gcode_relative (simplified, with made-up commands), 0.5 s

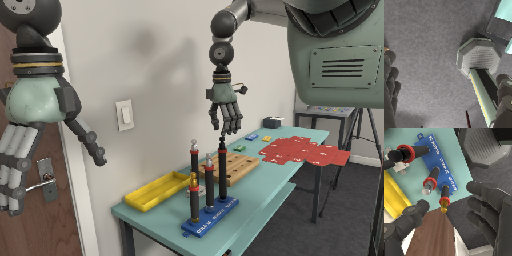R 363 -114 310, 0 -1 -100, -86 51 0, 50, tips 0 -35 145, 23 32 147, 0 33 146, -23 32 146. L 407 421 368, 0 0 -100, 0 -100 0, 126, tips 0 76 145, 23 -74 147, 0 -74 147, -23 -74 147. Base. Camera 60 624 524, 48 -84 -26, -87 -48 -4

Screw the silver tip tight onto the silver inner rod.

M2
